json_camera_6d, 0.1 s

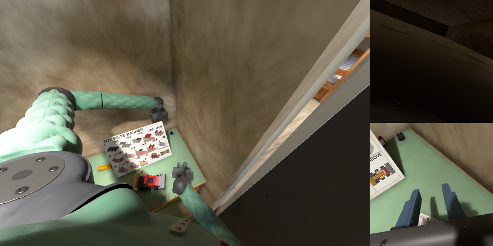R -20 290 862, 0 -22 98, 100 2 0, 35. L -209 -13 1047, -6 63 77, 85 -38 37, 110. Base. Head 25 45. Camera 915, 0 -70 -71
{"right": {"position": [-0.020, 0.290, 0.862], "rotation": [0.025, -0.975, -0.220, 1.000, 0.025, 0.002], "gripper": 0.035}, "left": {"position": [-0.209, -0.013, 1.047], "rotation": [-0.527, -0.680, 0.511, 0.848, -0.376, 0.374], "gripper": 0.110}, "base": [0.000, 0.000, 0.000], "head": [0.437, 0.786]}

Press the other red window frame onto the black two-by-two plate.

{"right": {"position": [-0.020, 0.290, 0.862], "rotation": [0.025, -0.975, -0.220, 1.000, 0.025, 0.002], "gripper": 0.035}, "left": {"position": [-0.209, 0.017, 1.076], "rotation": [-0.527, -0.680, 0.510, 0.848, -0.376, 0.373], "gripper": 0.110}, "base": [0.000, 0.000, 0.000], "head": [0.434, 0.785]}
